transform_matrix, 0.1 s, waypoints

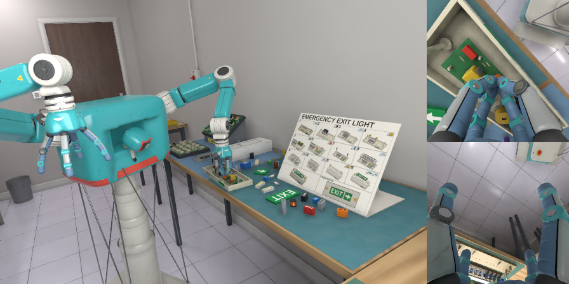R 382 -394 311, 0 1 -100, 64 77 1, 126, tips 0 -73 123, 72 0 123, 0 72 123, -72 0 123. L 369 251 42, 0 0 -100, -49 -87 0, 0, tips 0 7 125, 8 0 125, 0 -7 125, -7 0 125. Base. Camera 1028 -729 486, -56 79 -25, 82 56 -11
right matrix: -0.772 0.636 0.004 0.382 0.636 0.772 0.008 -0.394 0.002 0.009 -1.000 0.311; gripper: 0.126; thumb: 0.000 -0.073 0.123; index: 0.072 0.000 0.123; middle: 0.000 0.072 0.123; ring: -0.072 0.000 0.123
left matrix: 0.874 -0.487 -0.004 0.369 -0.487 -0.874 0.002 0.251 -0.004 0.001 -1.000 0.042; gripper: 0.000; thumb: 0.000 0.007 0.125; index: 0.008 0.000 0.125; middle: 0.000 -0.007 0.125; ring: -0.007 0.000 0.125
base: 0.000 0.000 0.000

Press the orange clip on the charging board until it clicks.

right matrix: -0.777 0.629 0.004 0.382 0.629 0.777 0.008 -0.395 0.002 0.009 -1.000 0.311
left matrix: 0.878 -0.479 -0.007 0.369 -0.479 -0.878 0.000 0.251 -0.006 0.003 -1.000 0.035; thumb: 0.000 -0.003 0.120; index: -0.005 0.000 0.118; middle: 0.000 0.010 0.120; ring: 0.007 0.000 0.117
base: -0.001 0.000 0.001
